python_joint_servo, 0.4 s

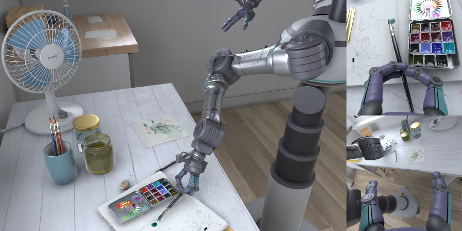R joints 147 59 37 123 -25 -34 53, 303 -100 302, 17 79 -59, 87 -40 -28, 83, tips 0 -50 96, 8 49 97, -8 49 97. L joints 71 -17 -59 113 157 -35 18, 218 439 26, 12 63 -76, 88 -43 -22, 0, tips 0 4 83, 8 -1 84, -8 -9 84. Torso joints 314. Camera -75 982 651, 42 -73 -53, -87 -50 -1
right.servo_j([2.557, 1.037, 0.648, 2.155, -0.432, -0.593, 0.933])
right.gripper.move(0.083)
right.move_thumb(0.000, -0.050, 0.096)
right.move_index(0.008, 0.049, 0.097)
right.move_middle(-0.008, 0.049, 0.097)
left.servo_j([1.246, -0.292, -1.032, 1.979, 2.749, -0.614, 0.310])
left.gripper.move(0.000)
left.move_thumb(0.000, 0.004, 0.083)
left.move_index(0.008, -0.001, 0.084)
left.move_middle(-0.008, -0.009, 0.084)
torso.move(0.314)

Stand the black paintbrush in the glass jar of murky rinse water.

left.servo_j([1.308, -0.300, -1.044, 2.046, 2.699, -0.643, 0.302])
left.move_thumb(0.000, 0.003, 0.083)
left.move_index(0.008, 0.001, 0.083)
left.move_middle(-0.008, -0.008, 0.083)
